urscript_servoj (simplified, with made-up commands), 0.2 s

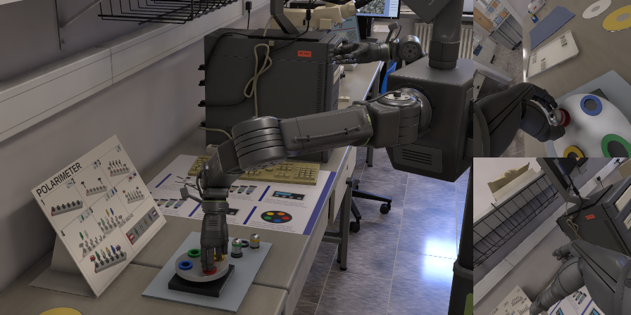R joints 6 42 33 139 69 -68 90, 443 -272 471, 48 86 -15, 87 -49 -6, 81, tips 13 -10 103, 18 89 104, 3 90 105, -11 90 102, -24 88 86. L joints 90 60 -124 98 77 -81 165, 429 394 91, 11 -16 -98, 53 -83 19, 31, tips 12 -17 105, 20 -61 105, 6 -61 106, -8 -33 56, -18 -33 50. Torso joints 782. Base. Camera -402 1450 871, 54 -76 -36, -81 -58 0
right: servoj([0.1053, 0.7368, 0.5735, 2.4335, 1.2123, -1.1840, 1.5772])
right: rq_move(0)
right: set_thumb([0.013, -0.010, 0.103])
right: set_index([0.018, 0.089, 0.104])
right: set_middle([0.003, 0.090, 0.105])
right: set_ring([-0.011, 0.090, 0.102])
right: set_little([-0.024, 0.088, 0.086])
left: servoj([1.5747, 1.0537, -2.1610, 1.7073, 1.3405, -1.4191, 2.8720])
left: rq_move(155)
left: set_thumb([0.012, -0.017, 0.105])
left: set_index([0.020, -0.061, 0.105])
left: set_middle([0.006, -0.061, 0.106])
left: set_ring([-0.008, -0.033, 0.056])
left: set_little([-0.018, -0.033, 0.050])
set_torso([0.782])
set_base([0.000, 0.000, 0.0000])

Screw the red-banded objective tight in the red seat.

left: servoj([1.5743, 1.0528, -2.1616, 1.7084, 1.3388, -1.4184, 2.8695])
left: rq_move(189)
left: set_thumb([0.013, -0.022, 0.105])
left: set_index([0.020, -0.056, 0.105])
left: set_middle([0.006, -0.055, 0.106])
left: set_ring([-0.008, -0.033, 0.055])
left: set_little([-0.018, -0.032, 0.050])
set_base([0.000, 0.000, -0.0003])
